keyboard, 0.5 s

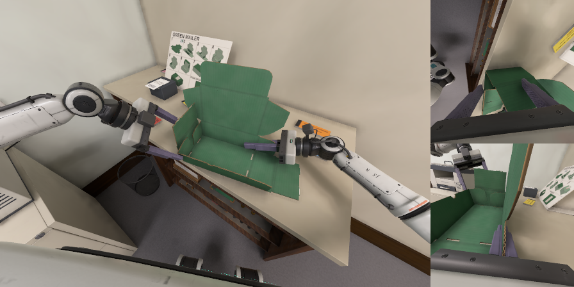R 129 423 380, -88 32 35, 38 3 92, 3. L -121 359 339, 60 76 25, 2 -33 94, 110. Base. Camera 447, 0 74 67, 100 0 0

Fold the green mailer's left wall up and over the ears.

R> z2 L> d36 w8 i1 e11 j22 z3
